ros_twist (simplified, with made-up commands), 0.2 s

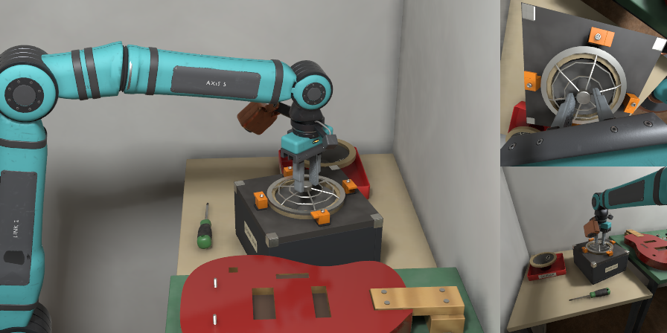R 648 -267 943, 0 0 -100, -99 -10 0, 34. Base. Camera -357 -1456 1814, 52 72 -47, 81 -59 -2

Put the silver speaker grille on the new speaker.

twist: {linear: {x: 0.005, y: -0.002, z: 0.009}, angular: {x: 0.00, y: 0.00, z: 0.00}}
gripper: {position: 0.034}
cmd_vel: {linear: {x: 0.000, y: 0.000}, angular: {z: 0.00}}
